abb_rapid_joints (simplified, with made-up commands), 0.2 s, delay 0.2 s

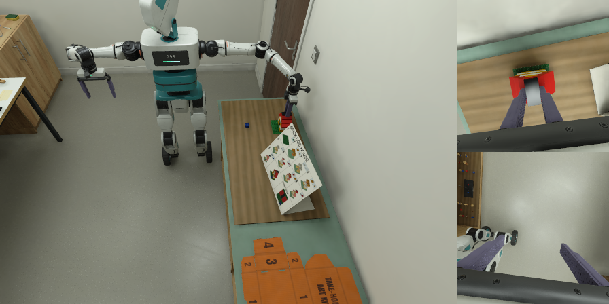R joints 68 88 -38 122 -74 115 -143, 303 -402 333, 0 0 -100, 0 -100 0, 128. L joints 35 90 -45 61 -84 81 57, 319 714 148, 1 0 -100, 100 -6 1, 31. Torso joints 389. Base. Camera 1556 174 1336, -62 8 -78, 9 100 3
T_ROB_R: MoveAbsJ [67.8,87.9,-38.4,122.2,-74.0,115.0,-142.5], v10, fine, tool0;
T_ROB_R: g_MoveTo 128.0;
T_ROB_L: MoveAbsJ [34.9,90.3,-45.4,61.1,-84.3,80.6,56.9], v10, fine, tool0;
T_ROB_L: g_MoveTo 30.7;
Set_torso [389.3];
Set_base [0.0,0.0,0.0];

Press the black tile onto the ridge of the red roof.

T_ROB_R: MoveAbsJ [68.3,86.4,-38.1,122.2,-74.1,116.2,-141.2], v30, fine, tool0;
T_ROB_L: MoveAbsJ [34.1,86.8,-46.0,57.4,-85.6,79.0,55.5], v80, fine, tool0;
T_ROB_L: g_MoveTo 0.0;
